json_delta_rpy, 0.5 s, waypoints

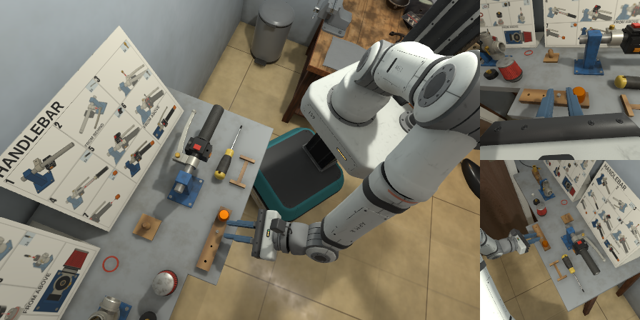R 585 136 71, 65 -59 -48, -67 -74 -1, 22. Camera 685 174 745, -30 -26 -92, -85 52 13

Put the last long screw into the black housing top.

{"arm": {"position": {"x": 3.8, "y": 2.4, "z": -8.0}, "rotation": {"roll": -0.2, "pitch": -0.2, "yaw": 0.1}}}
